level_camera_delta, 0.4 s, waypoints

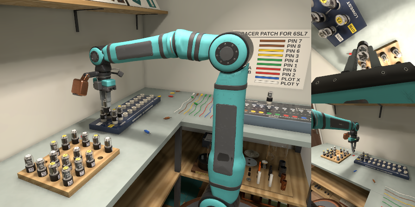R -237 342 998, 0 100 -1, 75 -1 -66, 28. Base. Camera 514, 0 33 95, 100 2 0

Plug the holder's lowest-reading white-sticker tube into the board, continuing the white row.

R493502665502525500474 B500500500
